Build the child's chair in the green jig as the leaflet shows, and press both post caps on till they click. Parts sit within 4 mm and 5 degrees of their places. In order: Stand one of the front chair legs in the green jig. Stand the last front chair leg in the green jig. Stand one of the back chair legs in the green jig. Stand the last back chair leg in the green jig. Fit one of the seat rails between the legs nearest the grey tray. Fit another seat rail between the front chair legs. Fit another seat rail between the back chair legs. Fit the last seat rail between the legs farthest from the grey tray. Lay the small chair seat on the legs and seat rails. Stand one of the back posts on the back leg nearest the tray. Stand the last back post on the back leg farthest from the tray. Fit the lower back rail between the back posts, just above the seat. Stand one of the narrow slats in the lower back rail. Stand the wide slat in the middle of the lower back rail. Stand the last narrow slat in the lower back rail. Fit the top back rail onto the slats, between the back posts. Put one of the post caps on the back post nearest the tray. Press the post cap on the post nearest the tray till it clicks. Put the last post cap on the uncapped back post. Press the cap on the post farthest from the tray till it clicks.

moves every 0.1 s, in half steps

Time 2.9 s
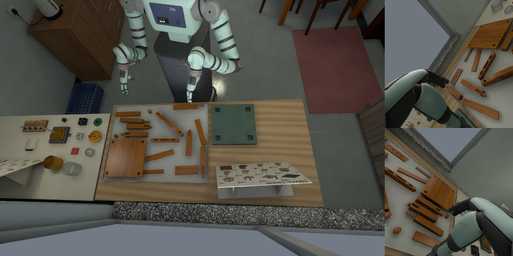C567 R377738418500600500466500406080t513490603i518589604m503590605e387745492 L473726389500600500533500594081t513510603i518411604m503410605e532730434

R500498502 L500496502
R500502502e482504501 L500502502e519490491
R498516502e456514506 L498516502e549474477
R498532502e438526507 L498532502e564470469
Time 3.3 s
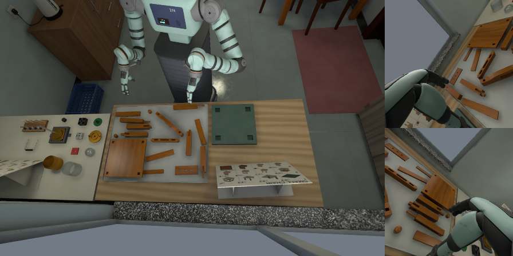C567 R377741418500600501466500406080t513490603i518589604m503590605e382746493 L473729390500600500533500594081t513510603i518411604m503410605e537727432

R498544502e430532506 L500542502e560474469
R498552502e443536508 L500550502e552480475
R498546502e472540501 L498546502e539486477
R500538502e495544495 L500538502e527492479
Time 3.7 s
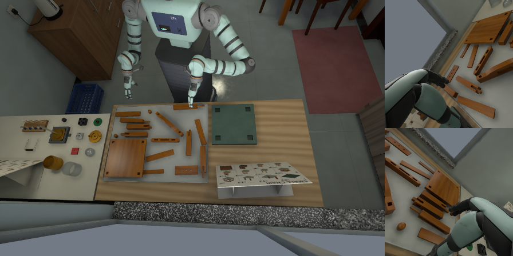C567 R377752418500600501466500406080t513490603i518589604m503590605e371754495 L472740389500600500533500594081t513510603i518411604m503410605e548723426

R500536502e501544494 L502534502e523492480
R500536502e501544494 L500534502e521490480
R500530502e504544489 L500530502e519486478
R498518502e511542482 L499518504e514478477
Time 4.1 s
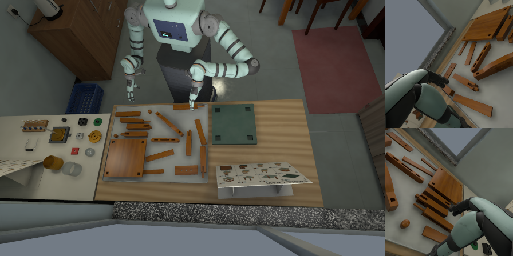C567 R377760418500600500466500406080t513490603i518589604m503590605e371765493 L473748389500600500533500594081t513510603i518411604m503410605e553721421

Re508522486 Le509472484
L500496502
hold
hold
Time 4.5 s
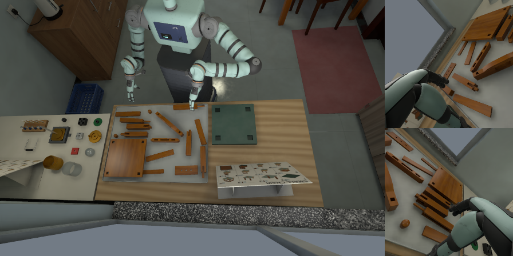C567 R377760418500600500466500406080t513490603i518589604m503590605e372767491 L473748389500600500534500594081t513510603i518411604m503410605e554717419

hold
L495504493498508498500t500497501i500503501m500503500
L491514481495516497500t500492501i500509501m500509500
R500498502 L487524470491526495500t500488501i500511501m500512500
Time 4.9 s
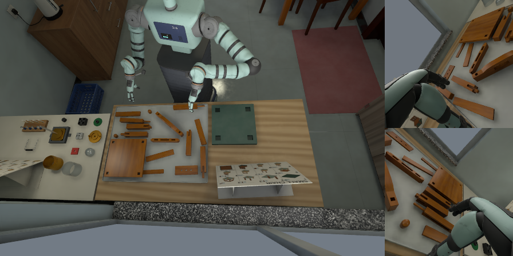C567 R377760418500600500466500406080t513490603i518589604m503590605e372767492 L471751386502600498542501591076t513505605i518417606m503416605e554719420

L483530460488536492500t500488500i500512500m500512500
L479538451486544490500t500489500i500510500m500511500
L478544443484548491500t500496500i500503500m500502500
L478544441482550491500t501482499i500512499m500507499
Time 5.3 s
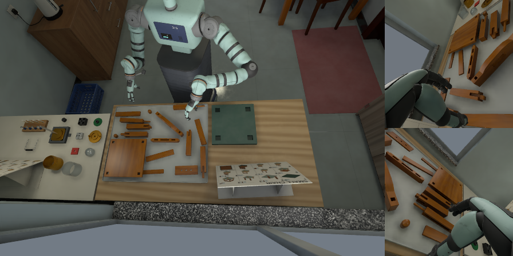C567 R377760418500600500466500406080t513490603i518589604m503590605e372767492 L467760374506599486570505571055t513494605i518427606m503426605e551726420

L476546441482552491500t500498500i500499500m500501500
L477546439482552491500t500485498i500509499m500506499
L478546441482552491500t499505500i500497500m500500501
L478544441482552491500
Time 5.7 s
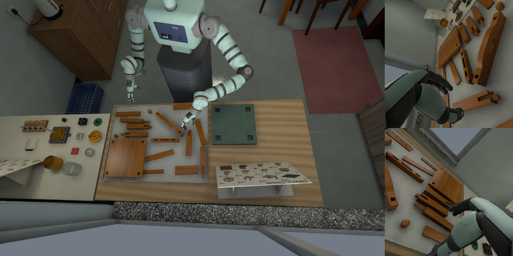C567 R377760418500600500466500406080t513490603i518589604m503590605e372767492 L462771360505596472592506538042t513486604i518432605m504430605e545729418

L478544441482550491500
L478542443484548491500
L481540449484544493500t500502500
L485540462487534494500
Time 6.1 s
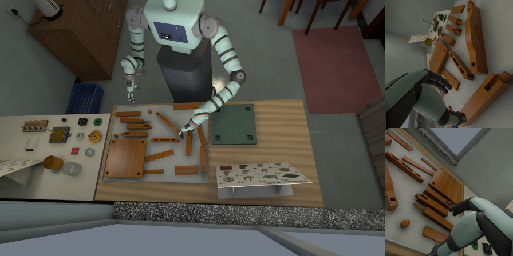C567 R377760418500600500466500406080t513490603i518589604m503590605e372767492 L457781347499592460600502503050t512491604i518430605m503429606e535730412

L490542475491524495500
L494536489495512497500
L498524498
L500510502
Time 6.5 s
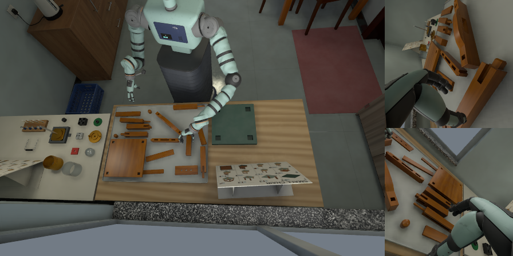C567 R377760418500600500466500406080t513490603i518589604m503590605e372767492 L456788344498591458600500495050t512492604i518430605m503429606e529734412

L500502502
hold
hold
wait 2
L501494504
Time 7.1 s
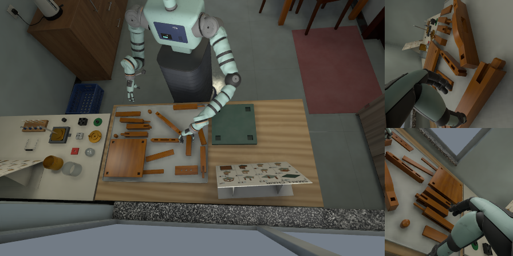C567 R377760418500600500466500406080t513490603i518589604m503590605e372767492 L456789344498591458600500495050t512492604i518430605m503429606e529734412

L501492504
hold
hold
hold
L500508502
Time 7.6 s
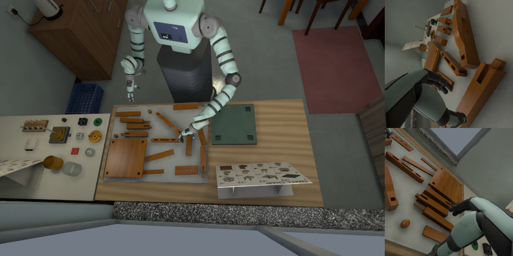C567 R377760418500600500466500406080t513490603i518589604m503590605e372767492 L456788344498591458600500495050t512492604i518430605m503429606e529734412

L500522502500502500500
L500530502
L500534502
L500530502
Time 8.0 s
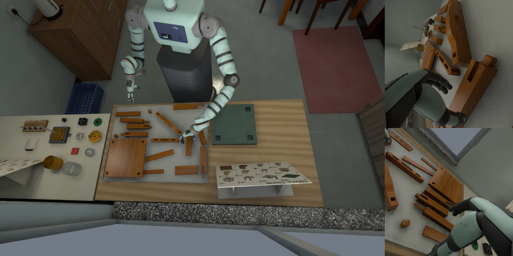C567 R377760418500600500466500406080t513490603i518589604m503590605e372767492 L457795344498591458600500494050t512492604i518430605m503429606e527737413

L499524504
L499518504
L498512502
L500504502
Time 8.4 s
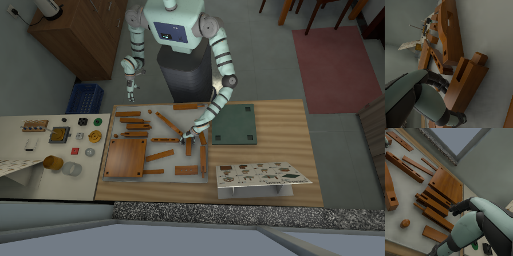C567 R377760418500600500466500406080t513490603i518589604m503590605e372767492 L456800344497591458600500494050t512492604i518430605m503429606e524740414

hold
hold
hold
Lt500495500i500505500m500505499
hold
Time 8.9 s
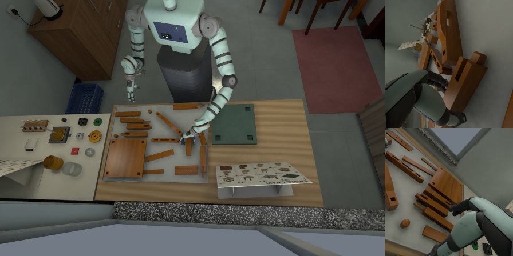C567 R377760418500600500466500406080t513490603i518589604m503590605e372767492 L457800344498591458600500494046t512490605i518432605m504431605e524740414

Li500505500m500505500
Lt500496500i500505500m500505500
Lt500496500i500505500m500505500
Lt500496500i500505500m500505500
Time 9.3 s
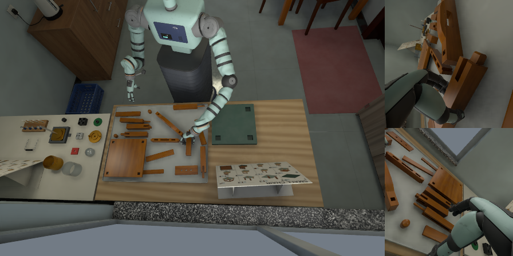C567 R377760418500600500466500406080t513490603i518589604m503590605e372767492 L457800344498591458600500494035t512485605i518438605m504437605e524740414

Lt500496500i500505500m500505500
Lt500496500i500505500m500505500
Lt500496500i500505500m500505500
Lt500499500i500501500m500501500
Lt501494499i500503499m500501499
Lt501489498i500505499m500502499
Lt501486497i500507498m500503499
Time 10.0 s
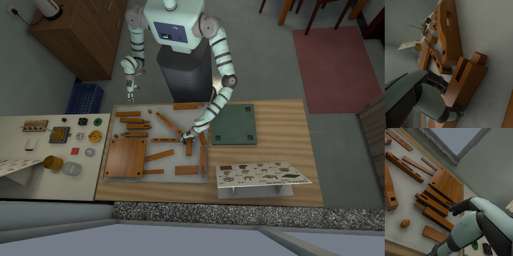C567 R377760418500600500466500406080t513490603i518589604m503590605e372767492 L457800344498591458600500494028t513482604i518442605m504441605e524740414

Lt501488497m500504499
Lt501487497i499509498m500505499
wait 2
L500480502i500509498
L500460502
L503436508505496503500
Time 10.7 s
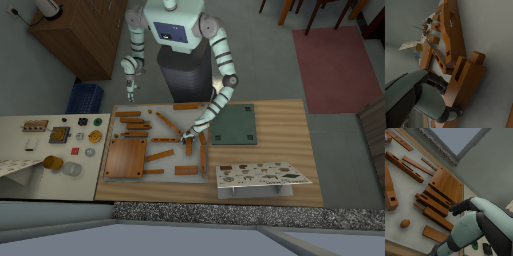C567 R377760418500600500466500406080t513490603i518589604m503590605e372767492 L457798344498591458600500494027t513481604i517442605m503441605e526738413

L513418516510492508500
L530420531520482519500
L544432543529472527500
L549446550534468531500
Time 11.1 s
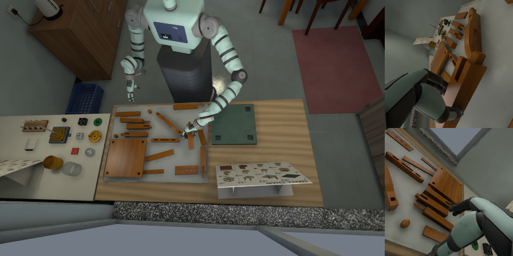C567 R377760418500600500466500406080t513490603i518589604m503590605e372767492 L463781350491595470599513509027t513482604i518442605m503441605e540732416

L550454552536468532500
L549460550536468532500
L551466550536468532500
L552472552536466532500
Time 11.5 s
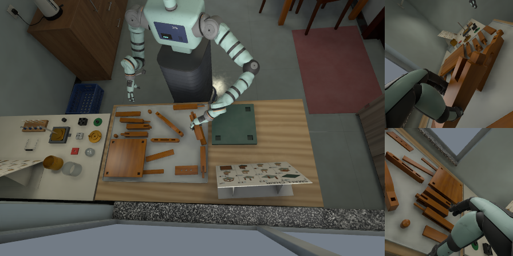C567 R377760418500600500466500406080t513490603i518589604m503590605e372767492 L473772362472596491588529539027t513482604i518442605m503441605e556727426

L550476552536466532500
L550480552536468532500
L550484554536468532500
L552486554536468530500
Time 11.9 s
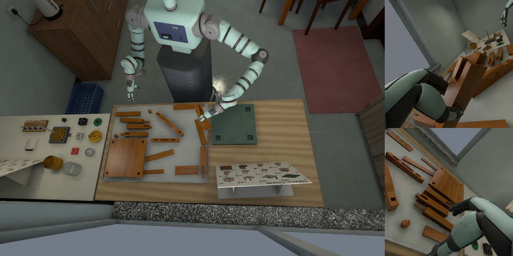C567 R377760418500600500466500406080t513490603i518589604m503590605e372767492 L484768374450587506566533567027t513482604i518442605m503441605e568723440

L552490554536468530500
L550494554534466533500
L550498554534466533500
L550504554536468532500
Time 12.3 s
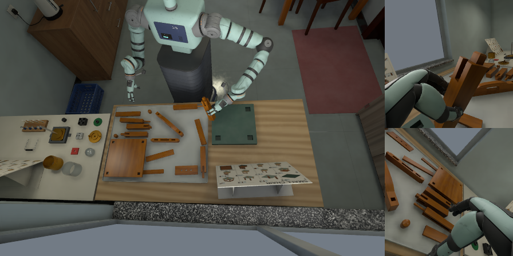C567 R377760418500600500466500406080t513490603i518589604m503590605e372767492 L495767385429570511539525589027t513482604i518442605m503441605e576722457

L548508555536468532500
L548512553534468531500
L545518551529470527500e494532594
L535530541524476522500e483544580
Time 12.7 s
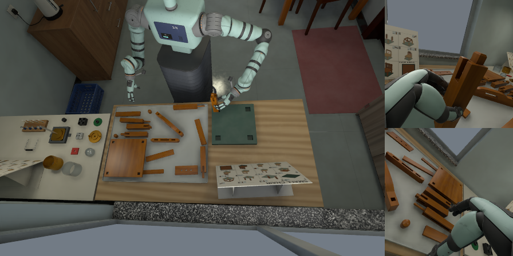C567 R377760418500600500466500406080t513490603i518589604m503590605e372767492 L505769396413549508513507599027t513482604i518442605m503441605e577727478

L523538528517484515500
L511536514
L501528504502498502500
L498514502
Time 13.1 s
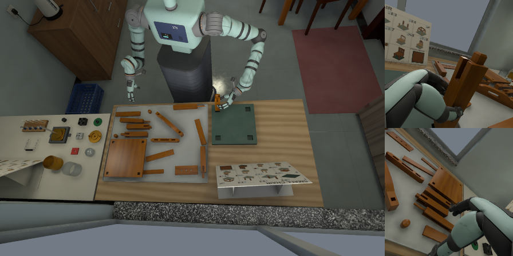C567 R377760418500600500466500406080t513490603i518589604m503590605e372767492 L508777400409542505505500600027t513482604i518442605m503441605e573734485

hold
hold
hold
L498496500
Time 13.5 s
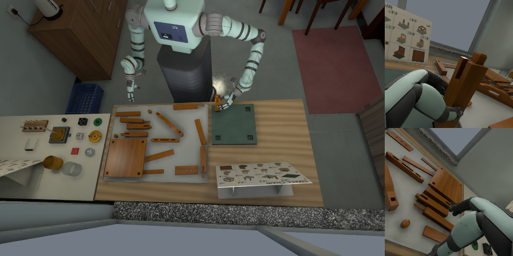C567 R377760418500600500466500406080t513490603i518589604m503590605e372767492 L508778400410542505505500600027t513482604i518442605m503441605e573735485

L498500498498498500500
L498502500
L498504502
L498506502
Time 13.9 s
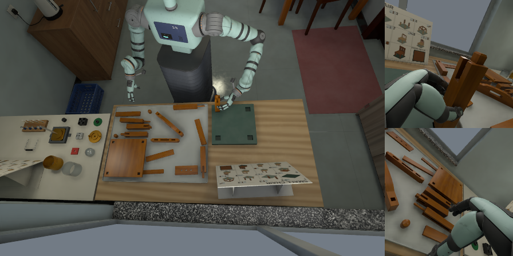C567 R377760418500600501466500406080t513490603i518589604m503590605e372767492 L508779399409542504504501600027t513482604i518442605m503441605e572736485

L498506502
L498506502
L498506502
L498506502
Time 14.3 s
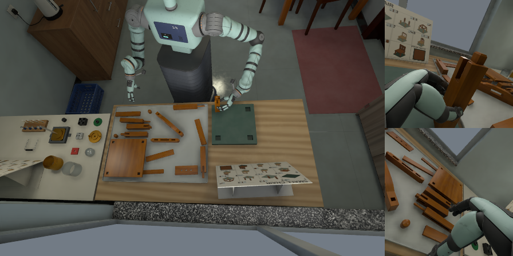C567 R377760418500600500466500406080t513490603i518589604m503590605e372767492 L508781399409542504504501600027t513482604i518442605m503441605e571738485

L500506502
L500506502t500488498m500505498
L498506502
L498506502
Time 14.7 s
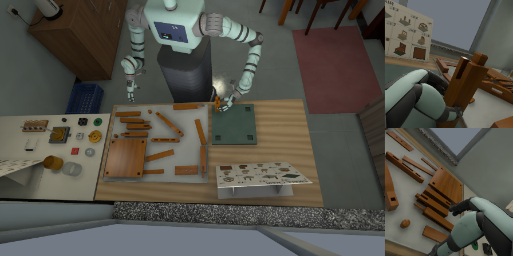C567 R377760418500600500466500406080t513490603i518589604m503590605e372767492 L508784399409542504504501600027t512482605i518442605m503442605e570740485

L498506502
L498504502
hold
hold
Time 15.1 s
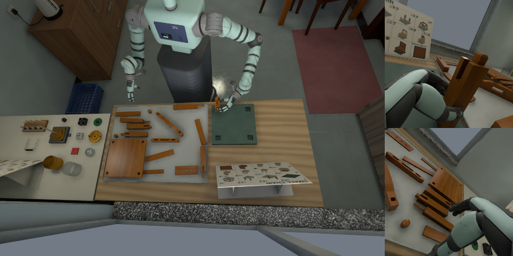C567 R377760418500600500466500406080t513490603i518589604m503590605e372767492 L508785399409542504504501600027t512482605i518443605m503442605e569741485

Lt501490498i500506499m500503499
Lt500497500i500502500m500501500
Lt500501500i500499500m500499500
Lt500502500i500499500m500499500
Lt500502500i500498500m500498500
Lt500502500i500498500m500497500
Lt500505500i500494500m500494500
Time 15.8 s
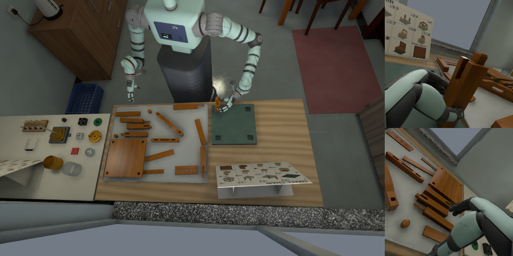C567 R377760418500600500466500406080t513490603i518589604m503590605e372767492 L508785399409542504504501600033t512485605i518440606m503439605e569741485

Lt500506500i500491500m500492500
Lm500493500
hold
hold
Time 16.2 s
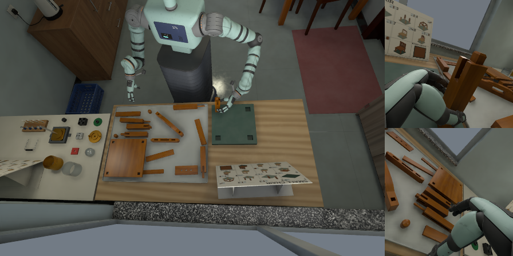C567 R377760418500600500466500406080t513490603i518589604m503590605e372767492 L508785399409542504504501600047t512490605i518431606m503431605e569741485

hold
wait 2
L502496502
L513492502
L523486502
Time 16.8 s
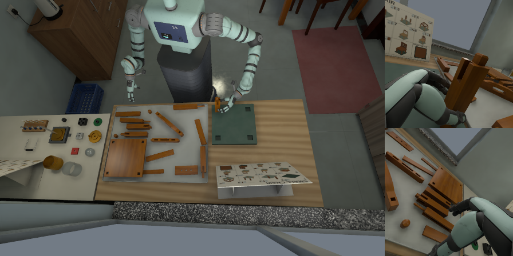C567 R377760418500600500466500406080t513490603i518589604m503590605e372767492 L510784399409542504504501600047t512491605i518431606m503431605e570741486

L533480500
L536478500498500500500e500498514
L531482501e498502513
L521486502
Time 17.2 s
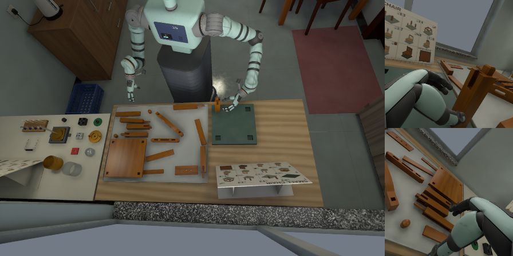C567 R377760418500600501466500406080t513490603i518589604m503590605e372768491 L517781399409542503504501600047t512491605i518431606m503431605e570739488

L511490502
hold
hold
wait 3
Le482524511
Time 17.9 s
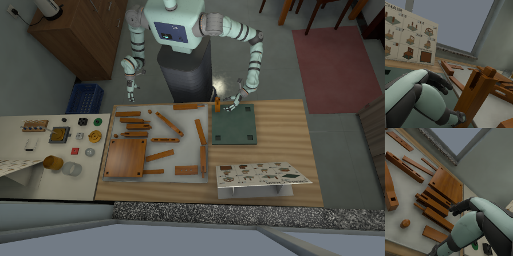C567 R377760418500600500466500406080t513490603i518589604m503590605e372768491 L518780399409542503504501600047t512491605i518431606m503431605e571739488

Le461548521
Le451558521
Le444560516
R496500501t500503501i500497501m500497500 L498494500e445554510
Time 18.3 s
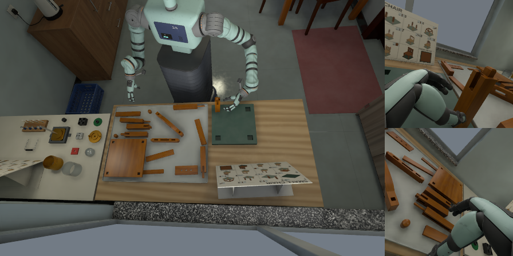C567 R377760418500600501466500406080t513490603i518589604m503590605e372768491 L518780399409542503504501600047t512491605i518431606m503431605e560751492

R492504489500498500500t500509501i500491501m500491500 L497480494499498494500e472524501
R488510476500494500500t500512501i500489501m500488500 L496464487496498489500
R481518461500490500500t500512500i500488500m500488500 L494444477493498483500
R474526446498488500500t500511500i500490500m500488500 L495428468490496477500
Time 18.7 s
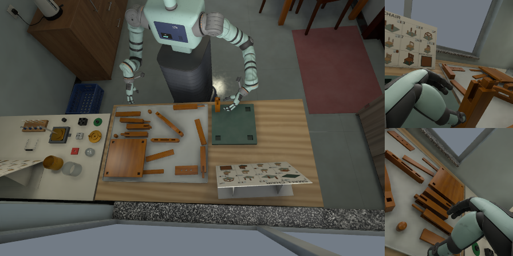C567 R375763413500600501470501405064t513501605i518577606m503578605e367765490 L518774396413549501503504600047t512491605i518431606m503431605e560751491

R468532431498484498500t500511500i500489500m500488500 L493414461487496472500
R464536421498482498500t500503500i500497500m500495500 L492404455486496468500
R461538417498482500500t500512499i500494499m500498499 L489402449486494466500e546444439
R464538419498482500500t500502500i500498500m500498500 L489404447484494464500e536446429
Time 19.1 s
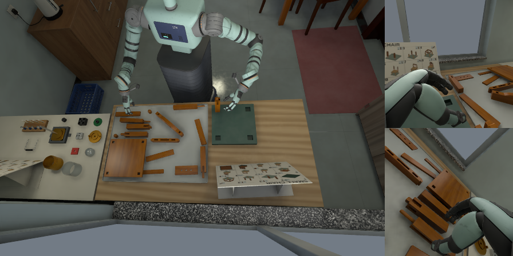C567 R367772396500600502482501402046t513510605i518569605m503569605e359758484 L517755385428569492502513599047t512491605i518431606m503431605e571740481

R465536427496484499500t500504500i500495500m500495500 L488406445483494462500e531442422
R469534436496486499500t500501500 L488406443483494460500e519448413
R478536453496490501500t501511498i500493499 L488408443483494458500e511444409
R485536474496494501500t502525494i500484497m500494499 L488412441482492456500
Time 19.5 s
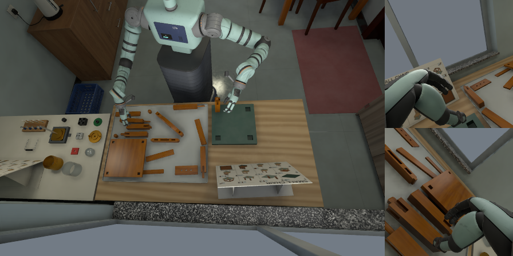C567 R361781381500600501493501400036t513515604i518564605m503565605e357753476 L515735371452586480503524597047t512491605i518431606m503431605e576726462

R492530491t500504500i500497500m500498500 L487414439480492455500
R498520498498498500500t499492501i500505501m500501500 L487418437480494455500
R500510502t499485503 L485428440482494456500
L488440443483494458500e474428431
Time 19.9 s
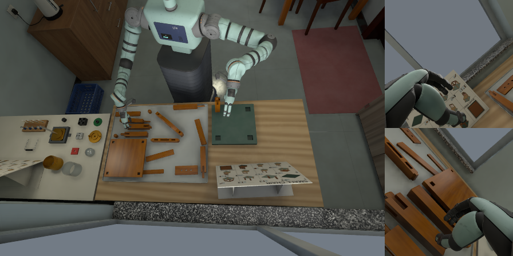C567 R360786380500600500495500400032t513518604i518562605m503564605e358753475 L513719356485593466509535593047t512491605i518431606m503431605e574705443

L491456451484494464500
L493470463487496472500
L494480475490498479500
L493488485494498487500
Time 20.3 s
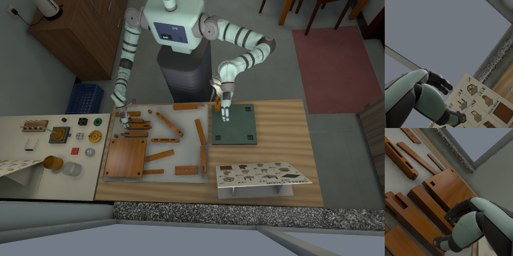C567 R360786379500600500495500400037t513514605i518564605m503564605e358753476 L513711346508590457514542590047t512491605i518431606m503431605e569699433

L497494494
hold
hold
hold
L498496502
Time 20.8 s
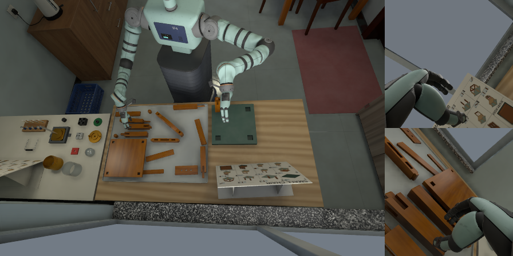C567 R360786380500600500495500400037t513514605i518564605m503564605e358753476 L513711345510589456515543589047t512491605i518431606m503431605e568700431

hold
R499494504
hold
hold
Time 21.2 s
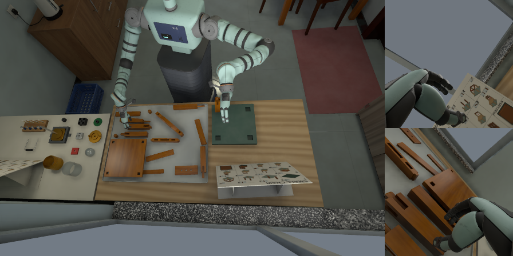C567 R360786380500600500495500400037t513514605i518564605m503564605e358753476 L513711345510589456515543589047t512491605i518431606m503431605e568700431

R498500502
R498510502
R500520502
R500530502
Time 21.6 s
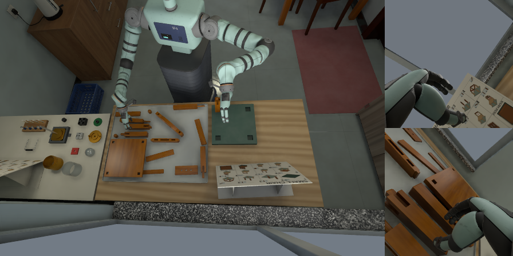C567 R360790380500600500495500400037t513514605i518564605m503564605e358754476 L513711345510589456515543589047t512491605i518431606m503431605e568700431

R500534500
R500532500
R500526502
R499518504
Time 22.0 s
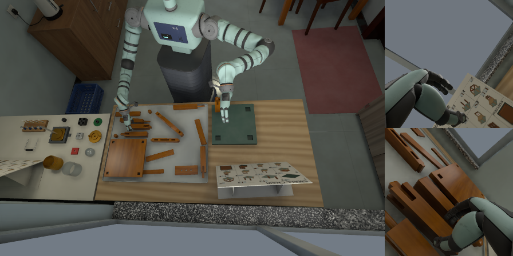C567 R361797380500600500495500400037t513514605i518564605m503564605e359755476 L513711345510589456515543589047t512491605i518431606m503431605e568700431

R498512502
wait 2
R498498502
hold
Rt500504500i500497500m500498500
Rt500506500i500494500m500495500
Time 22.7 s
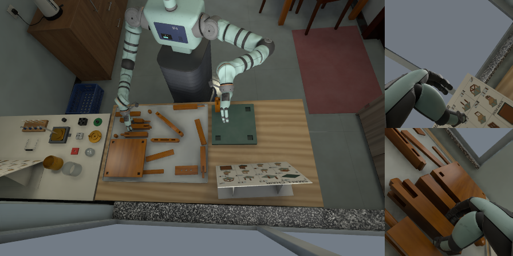C567 R360798379500600500495500400036t513515605i518564605m503564605e360755476 L513711345510589456515543589047t512491605i518431606m503431605e568700431

Rt500506500
Rt500505500i500494500m500495500
Rt500500499i500499500m500498500
Rt501512497i500492498m500497499
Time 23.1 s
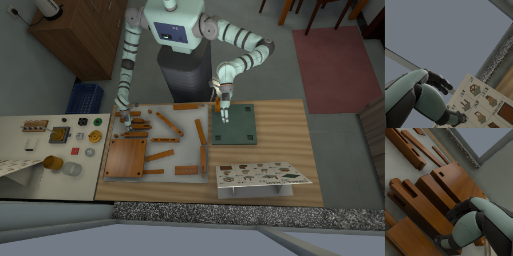C567 R360798379500600500495500400029t513517605i518560606m503560605e360755476 L513711345510589456515543589047t512491605i518431606m503431605e568700431

Rt502524492i499484495m500494498
Rt503533487i499479492m500490496
Rt503532488
Ri499478492m500490496
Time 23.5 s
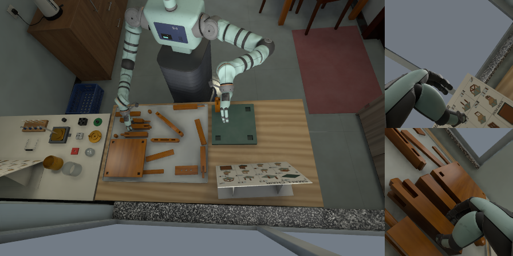C567 R360798379500600500495500400026t513520604i517558605m503559605e360755476 L513711345510589456515543589047t512491605i518431606m503431605e568700431

hold
Rm501490497
hold
R500494502 L497496505500502500500t500502500i500497500m500497500
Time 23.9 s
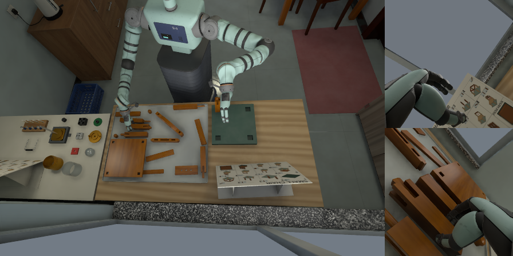C567 R360798379500600500495500400026t513520604i516558605m503559605e360755476 L513711345510589456515543589047t512491605i518431606m503431605e568700431

R500480502 L490498512500508502500t500505500i500495500m500495500
R501462504 L480502524501514506500
R507438505499498496500 L466504536502524512500
R521422504499492492500 L453506547503534516500
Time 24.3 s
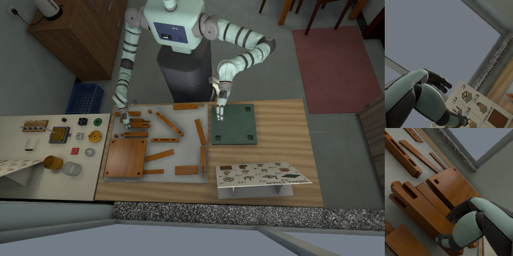C567 R362789380502600499496500400026t513520604i516558605m504558605e359754476 L506712351498590456525543587056t512495605i518426606m503426605e570700434

R548422508499482484500 L444510554503542518500
R573430512498472474500 L438512562503546520500
R587438511496468468500 L432514563504548522500
R591442511496466466500 L432514563504550524500
